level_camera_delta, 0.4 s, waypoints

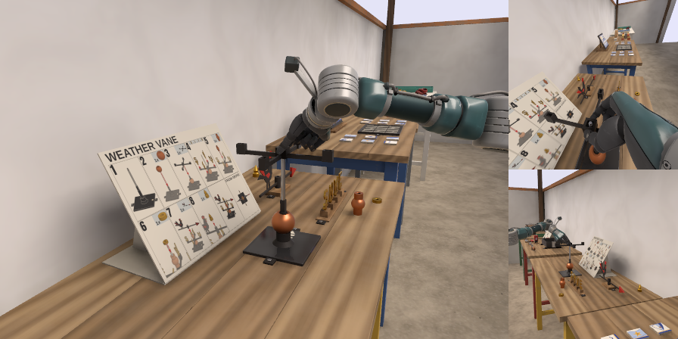R 64 179 792, -60 74 31, 45 -2 89, 9, tips 16 31 123, 15 64 125, 6 45 63, -10 43 56, -22 42 51. Base. Camera 429, -1 28 96, 100 2 0

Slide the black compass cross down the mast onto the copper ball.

R500565499500500500491t506533485i507466483m500500500r500500500l500500500 B500500500
